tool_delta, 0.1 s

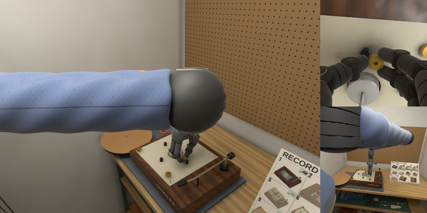R 75 655 757, 1 100 1, -82 1 -58, 12, tips 0 -18 176, 15 16 178, -15 17 178. Base. Camera 796, -2 47 88, 100 5 0

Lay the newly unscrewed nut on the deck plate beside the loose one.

R482552500499500500488t500513494i500491496m500489496 B500500500
